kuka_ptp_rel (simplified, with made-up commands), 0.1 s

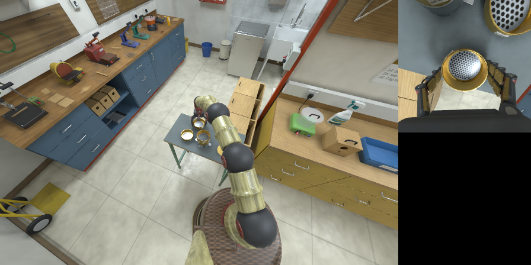R joints -16 68 14 49 0 49 17, 780 221 29, -1 0 -100, 0 100 0, 105. Torso joints 407. Camera 54 198 1025, 53 2 -85, 4 -100 0

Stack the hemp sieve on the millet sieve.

PTP_REL {A1 0.00, A2 -2.46, A3 0.36, A4 1.77, A5 0.00, A6 0.31, A7 0.00}
GRIP(95.5)
